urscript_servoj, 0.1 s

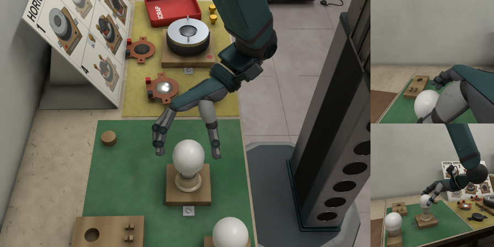R joints -40 97 111 -85 62, 341 282 126, 6 74 -67, 100 -9 0, 88, tips 15 -6 125, 21 97 126, 3 97 126. Torso joints 963. Camera 347 722 736, 0 -64 -77, -100 0 0
servoj([-0.6931, 1.6921, 1.9330, -1.4876, 1.0750])
rq_move(21)
set_thumb([0.015, -0.006, 0.125])
set_index([0.021, 0.097, 0.126])
set_middle([0.003, 0.097, 0.126])
set_torso([0.963])

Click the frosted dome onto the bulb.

servoj([-0.6662, 1.6373, 2.0347, -1.5344, 1.0745])
rq_move(19)
set_index([0.021, 0.098, 0.126])
set_middle([0.004, 0.099, 0.125])
